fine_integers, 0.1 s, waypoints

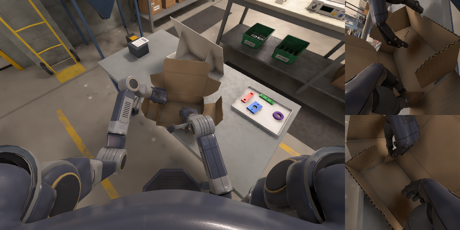R 394 -60 854, 4 1 -100, 98 20 4, 84, tips 15 -3 124, 21 96 125, 4 96 125, -13 96 122, -27 94 107. L 519 61 858, 38 -4 -93, 11 99 0, 0, tips 15 -40 124, 18 -52 126, 7 -45 63, -10 -43 56, -22 -42 51. Base. Head 0 60. Camera 97 1 1454, 50 0 -87, 0 -100 0
39406,-5973,85409,19696,24192,484,8393,1461,-256,12410,2139,9637,12543,416,9636,12548,-1257,9615,12191,-2673,9383,10737,51868,6082,85771,1483,27511,-295,0,1548,-4022,12394,1759,-5210,12553,660,-4456,6280,-998,-4300,5574,-2177,-4167,5125,0,0,0,9,10518

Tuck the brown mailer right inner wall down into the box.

39715,-6106,85056,20088,24886,-1102,8386,1475,-244,12415,2136,9650,12541,418,9653,12549,-1255,9632,12189,-2744,9723,10573,51917,6092,85351,1496,27572,-244,0,1924,-6123,11562,2039,-2979,11468,660,-4458,6272,-1009,-4323,5532,-2110,-4079,5204,-9,0,1,-23,10503
